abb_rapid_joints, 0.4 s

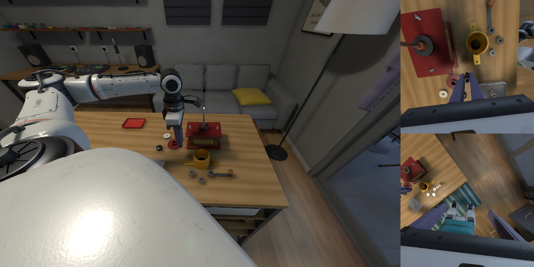R joints 153 10 -116 75 -28 99 -125, 370 -40 435, 0 0 -100, 0 -100 0, 128. L joints 94 90 -94 120 90 -90 -14, 341 419 96, 0 0 -100, -69 -72 0, 15. Torso joints 391. Base. Head 47 42. Camera 127 61 507, 51 54 -67, 73 -68 0
T_ROB_R: MoveAbsJ [153.4,9.8,-116.2,75.4,-28.3,99.3,-124.5], vmax, fine, tool0;
T_ROB_R: g_MoveTo 128.0;
T_ROB_L: MoveAbsJ [93.7,90.0,-94.0,119.9,89.7,-89.7,-14.1], vmax, fine, tool0;
T_ROB_L: g_MoveTo 14.7;
Set_torso [391.4];
Set_base [0.0,0.0,0.0];
Set_head [47.0,42.0];

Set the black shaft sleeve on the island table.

T_ROB_R: MoveAbsJ [153.4,9.8,-116.2,75.5,-28.3,99.3,-124.5], vmax, fine, tool0;
T_ROB_L: MoveAbsJ [86.8,92.9,-98.6,122.6,83.7,-79.8,-13.7], vmax, fine, tool0;
T_ROB_L: g_MoveTo 0.4;
Set_base [0.0,0.1,0.0];
